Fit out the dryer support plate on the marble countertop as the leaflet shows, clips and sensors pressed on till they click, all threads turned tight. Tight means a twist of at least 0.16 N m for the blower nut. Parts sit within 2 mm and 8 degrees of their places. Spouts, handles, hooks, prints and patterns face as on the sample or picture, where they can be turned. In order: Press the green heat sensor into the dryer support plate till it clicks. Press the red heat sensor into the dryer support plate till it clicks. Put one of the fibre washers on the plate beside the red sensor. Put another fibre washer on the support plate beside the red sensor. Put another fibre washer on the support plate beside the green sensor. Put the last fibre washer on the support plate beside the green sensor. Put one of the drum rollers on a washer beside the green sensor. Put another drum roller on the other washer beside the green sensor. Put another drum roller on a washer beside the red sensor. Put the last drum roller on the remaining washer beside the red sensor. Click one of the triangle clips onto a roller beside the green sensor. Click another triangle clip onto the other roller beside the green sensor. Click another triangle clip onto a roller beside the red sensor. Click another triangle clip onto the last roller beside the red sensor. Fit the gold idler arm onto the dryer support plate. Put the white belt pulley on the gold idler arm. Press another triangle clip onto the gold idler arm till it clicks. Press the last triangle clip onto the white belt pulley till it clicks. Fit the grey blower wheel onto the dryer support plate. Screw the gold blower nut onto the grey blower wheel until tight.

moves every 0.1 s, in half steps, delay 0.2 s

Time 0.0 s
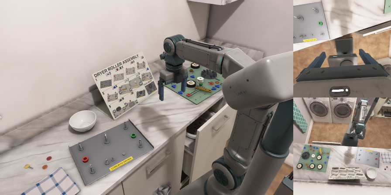C537 R526635432499600500585501553110e579579360

hold
R500496500
R500484500e500484500
R500468500e500466500
R500452500e500454500
R502444501e500454500
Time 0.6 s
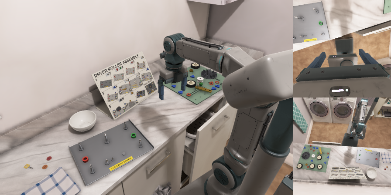C537 R526633432499600500585501553110e579578360

R500446500e500456500
R500452500e500456500
R500458500e500456500
R500458500e500456500
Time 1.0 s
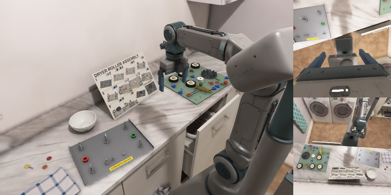C537 R526622431499600500585501553110e579569360

R500458500e500456500
R500456500e500456500
R500460500e500456500
R500472500e500458500
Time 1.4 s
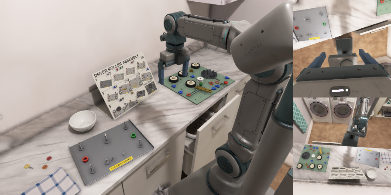C537 R526614431500600500585501553110e579560360

hold
hold
hold
hold
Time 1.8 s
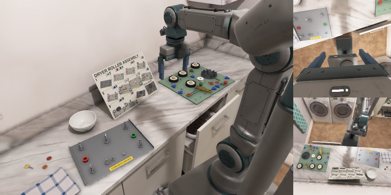C537 R526609431500600500585501553110e579552360

hold
B499500499
B494500492
B485500480
R503498499 B474501464
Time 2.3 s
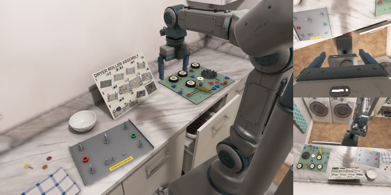C537 R526609431499600500585501553110e579553360

R505498498 B463502451
B455502440
B448503433
R501498498 B443504425
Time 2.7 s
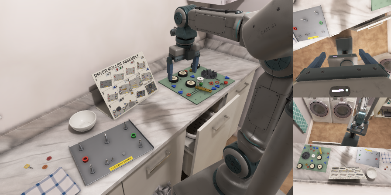C537 R538609429500600500589500546110e584553353

B439505420
B438505419
R500500500 B439505421
B442504425
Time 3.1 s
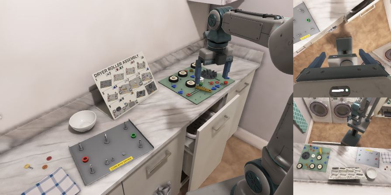C537 R566608417499600500596501527110e595553333

B447504431
B453503440
B461502449
R497500501 B470502463
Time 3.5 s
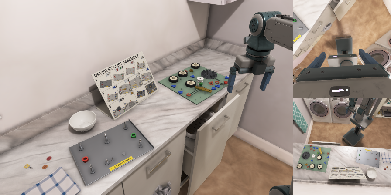C537 R589608400499600500600501507110e602553310

B480501475
B491501489
R498500504 B504501493
B516501484
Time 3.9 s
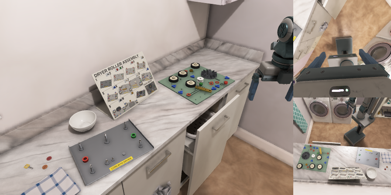C537 R603608385499600500600501493110e603553296

R500502504 B528500468
R503502503 B538499451
B549498439
B557497431
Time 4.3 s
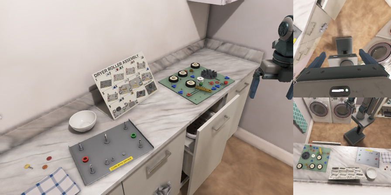C537 R606608390500600500600500490110e604553301

R503500503 B564495424
B568494419
R504500500 B571494419
B571494421
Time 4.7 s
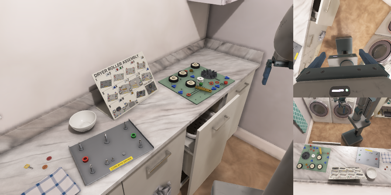C537 R628608410500600500596500473110e610553323

B569494423
B564494427
B558495436
B551496447
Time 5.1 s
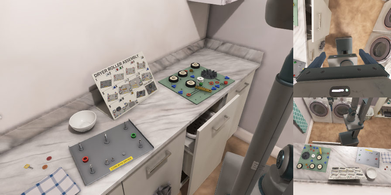C537 R661608429500600500588500452110e624553348

B542497459
B530498470
R496500498 B518498482
B507499495
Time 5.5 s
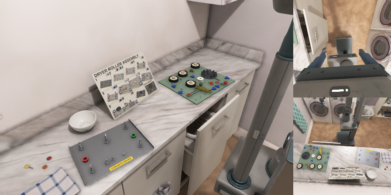C537 R685609438499600500579501439110e638553365

R495498497 B502499504
B501499512
B504499519
B506499527
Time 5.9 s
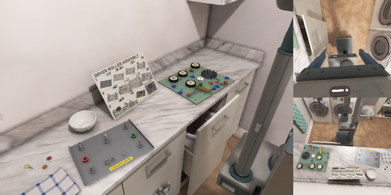C537 R693609441499600500577501436110e641553369

R499500502 B509499535
B510499543
R499500502 B512499551
B513499559
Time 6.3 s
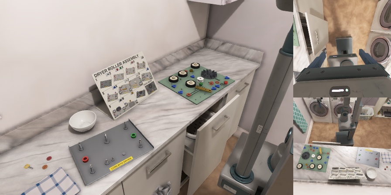C537 R688608446500600500581501441110e642553371

B514499566
B515500573
R498500499 B517500578
B518500583
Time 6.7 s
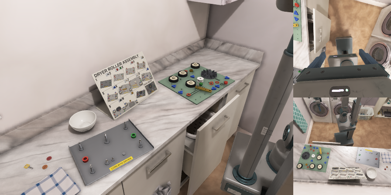C537 R678608458499600500589501453110e643553376

B519500588
B520501594
B521501597
R499500502 B521501599
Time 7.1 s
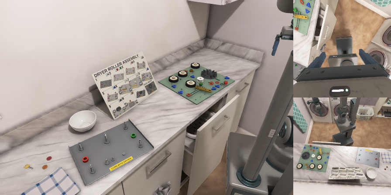C537 R663609469499600500595501470110e643553383

B521501600
B522502601
B522502601
B522502600
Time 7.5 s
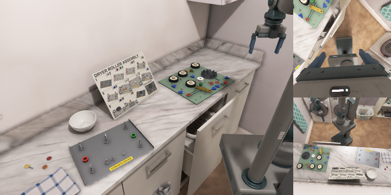C537 R636608480499600500600501497110e641553392

B521502598
B521502595
B520502592
B520502588
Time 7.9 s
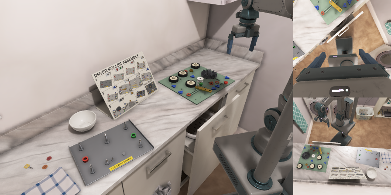C537 R613609484499600500598501519110e637553400

B519502583
B518502577
B516501571
B514501565
